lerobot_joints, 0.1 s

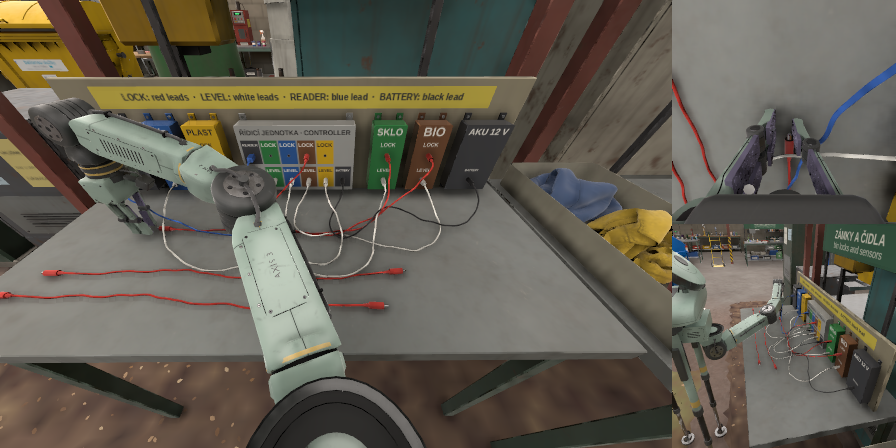R joints -19 104 -83 55 98 -102 -10, 662 486 29, 0 3 -100, 100 -7 0, 21. Torso joints 522. Base. Head 0 42. Camera 240 0 408, 74 0 -67, 0 -100 0
{"j1.pos": -19.4, "j2.pos": 104.5, "j3.pos": -83.2, "j4.pos": 54.6, "j5.pos": 98.4, "j6.pos": -101.9, "j7.pos": -10.4, "grip.pos": 17, "t1.pos": 521.9, "forward.pos": 0.0, "left.pos": 0.0, "turn_left.pos": 0.0, "pan.pos": 0.1, "tilt.pos": 42.0}

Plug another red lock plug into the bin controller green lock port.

{"j1.pos": -18.2, "j2.pos": 103.6, "j3.pos": -83.1, "j4.pos": 55.9, "j5.pos": 97.9, "j6.pos": -101.3, "j7.pos": -10.4, "grip.pos": 17, "t1.pos": 522.0, "forward.pos": 0.0, "left.pos": 0.0, "turn_left.pos": 0.0, "pan.pos": 0.1, "tilt.pos": 41.9}
